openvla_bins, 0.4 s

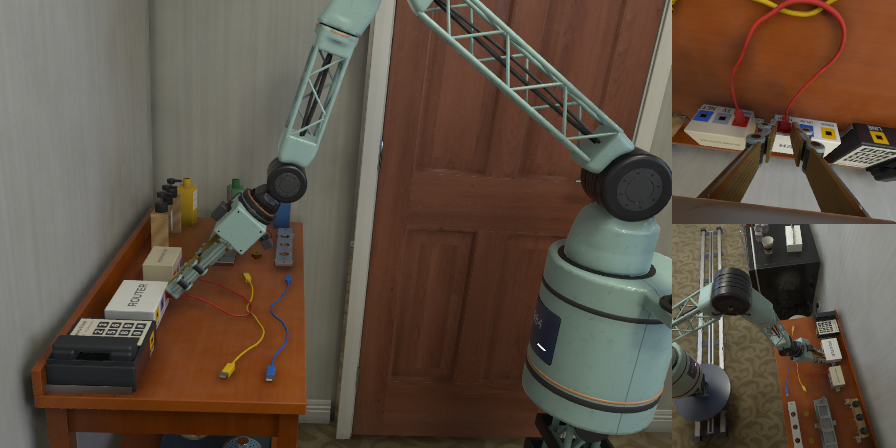R -347 131 1336, -72 67 19, 6 34 -94, 28. Camera 652, 8 -94 -33

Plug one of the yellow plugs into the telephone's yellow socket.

142 114 117 129 119 125 40
